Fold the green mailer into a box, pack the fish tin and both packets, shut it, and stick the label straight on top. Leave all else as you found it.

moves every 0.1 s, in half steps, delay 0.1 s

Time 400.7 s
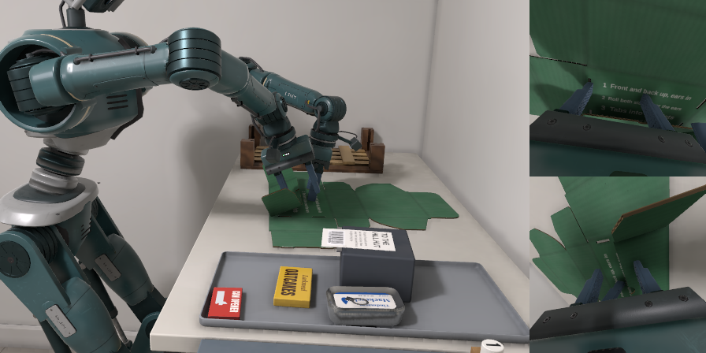C516 R526592532539591512408538509056e473514464 L531600561482598501493500400084e486533607

R507516491514502500500
R505514491508502499500
hold
hold
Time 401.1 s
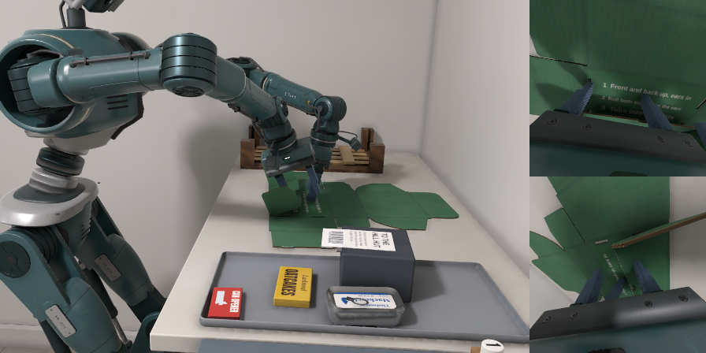C516 R526592532539590518408537513055e472515460 L531600561482598501493500400084e485533607

R505520493
R503520494496500499494e503500508
R493506495493498495500e499484504
R477484493491496491492
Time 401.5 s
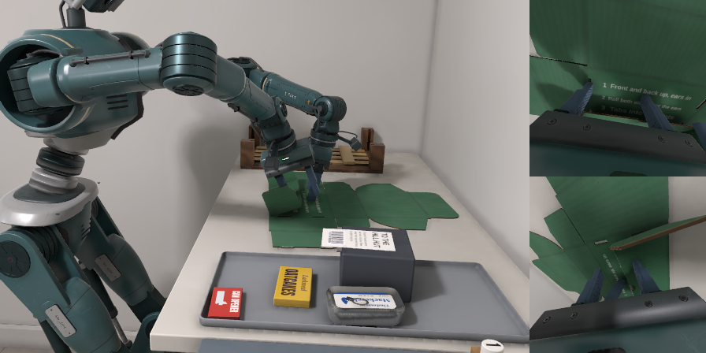C516 R525592532540590517409539512049e472514460 L531600561482598501493500400084e485533607

R456460485492494497500
R439440479495492505500
R430438468501492522500
R424448457508492535500
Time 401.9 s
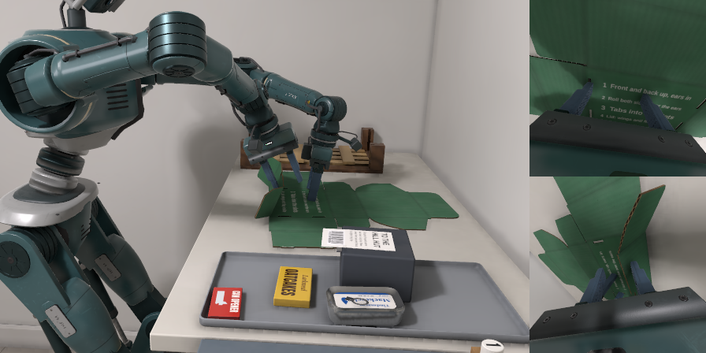C516 R512581527535592516406535506045e466506452 L531600561482598501493500400084e486533608

R419468450517490536500
R414488444522490534500
R414504442526490531500
R416518444526492527510e425542415
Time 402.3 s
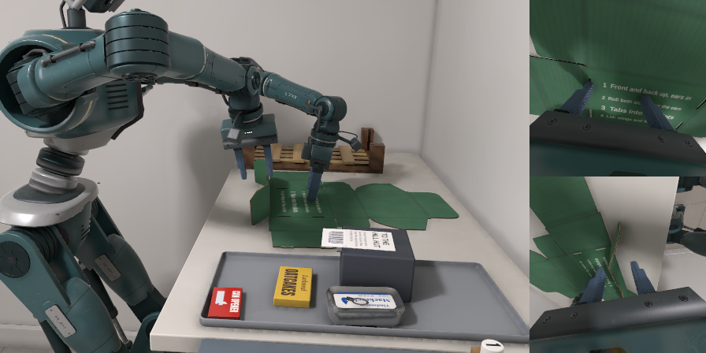C516 R494577515511594532401511503045e453510433 L531600561482598501493500400084e485533608

R432542456521494520500e438544435
R454566473514496512510e466540466
R486576486
R513570492
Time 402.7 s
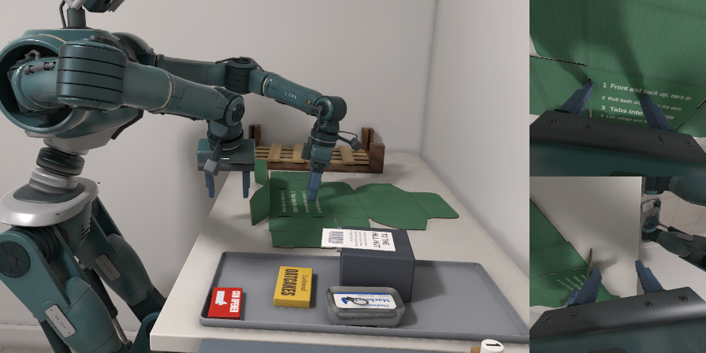C516 R484589508501591542400501501060e444518424 L531600561482598501493500400084e485533608

R538546495500500502500
R558522495
R567512502
R566514512
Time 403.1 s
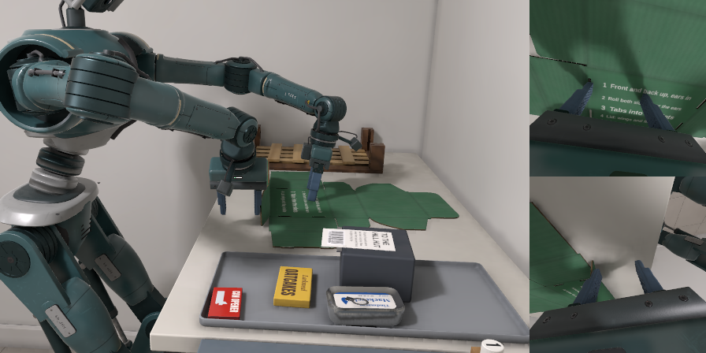C516 R494593506503590543400503502060e448521427 L531600561482598502493500400084e486533607

R560516527
R554516542
R545510551
R535502554500498502496e542494549
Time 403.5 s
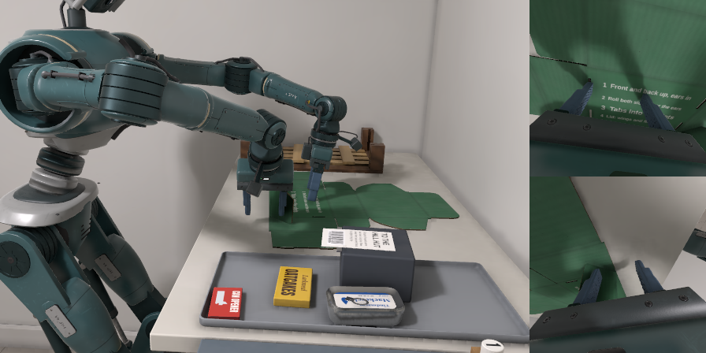C516 R505595514501591542400500501060e458523436 L531600561482598502493500400084e485533608

R525502559e538494550 Le500504496
R516502563500500500460
R504502562500500500460
R491502556500500500460
